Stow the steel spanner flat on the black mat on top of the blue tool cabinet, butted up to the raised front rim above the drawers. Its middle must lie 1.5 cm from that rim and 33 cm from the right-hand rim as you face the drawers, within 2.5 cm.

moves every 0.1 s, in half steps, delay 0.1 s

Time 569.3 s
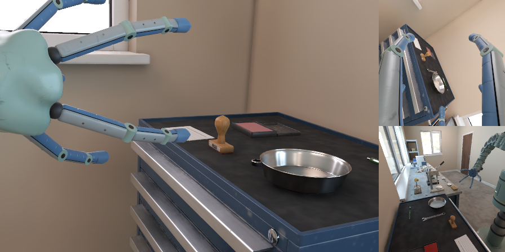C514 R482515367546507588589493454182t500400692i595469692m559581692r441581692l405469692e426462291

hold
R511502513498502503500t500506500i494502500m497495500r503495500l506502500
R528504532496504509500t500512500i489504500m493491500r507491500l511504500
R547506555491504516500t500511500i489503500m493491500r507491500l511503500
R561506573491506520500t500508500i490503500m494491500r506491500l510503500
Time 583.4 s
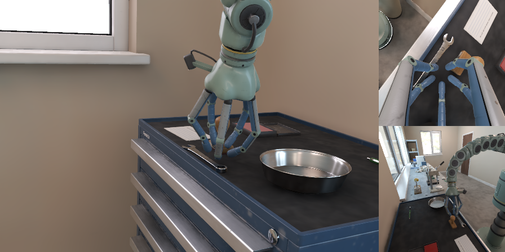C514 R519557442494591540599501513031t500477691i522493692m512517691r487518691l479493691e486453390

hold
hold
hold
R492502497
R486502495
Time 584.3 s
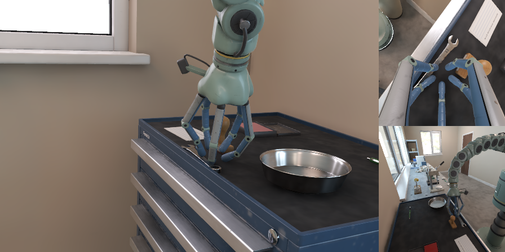C514 R516558440494591540599501513032t500477691i521493692m513518692r487518691l480494691e484453390

hold
R495500497499500502500
R500496500l496499502
R503490502l495498502
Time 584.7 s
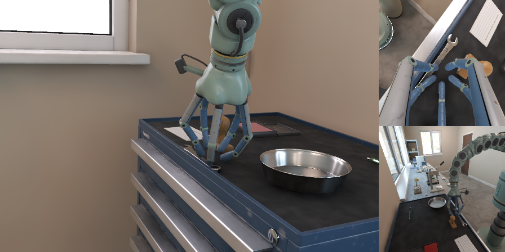C514 R515558440495591540599500513032t500477691i521493692m513518692r487518691l482494691e483452390

R504474498
R503458492500500500500
R499444484l501500500
R494442481l501500499
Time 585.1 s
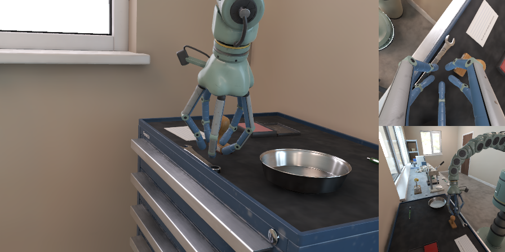C514 R516553439495591540599500513032t500477691i521493692m513518692r487518691l477493692e483449390

R495462487l501500499
R496488495l501500499
hold
hold
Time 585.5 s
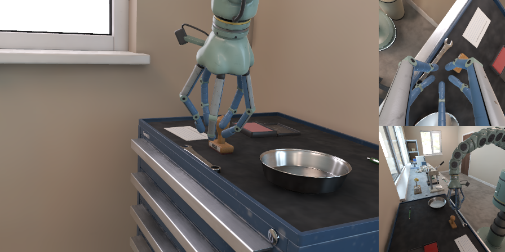C514 R515545437495591540599500513032t500477692i521493692m513518692r487518691l479493691e480442389

hold
R490482497t500495500i505498500m504505500r497505500l494498500
R477462491t500489500i511497500m507509500r493509500l489496500
R466446483t500485500i515495500m509513500r491513500l485495500
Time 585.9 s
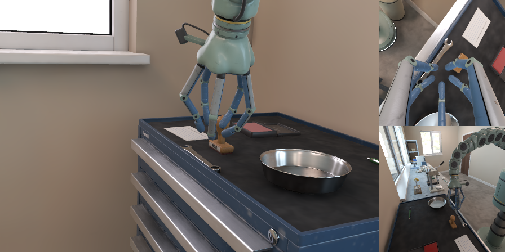C514 R515545436494591540599501513033t500477692i522493692m513518692r487518691l479493691e480441389

R457442482t500484500i516495500m510514500r490514500l484495500
R443442474
R432442471
R433446470
